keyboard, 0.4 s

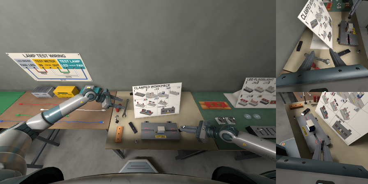R 330 695 255, -55 74 38, 58 1 82, 9. L -133 628 432, 67 71 22, 31 0 -95, 65. Base. Head 0 48. Camera 794, 0 75 67, 100 0 0

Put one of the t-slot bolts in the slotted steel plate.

R> d8 f30 w5 e7 x8
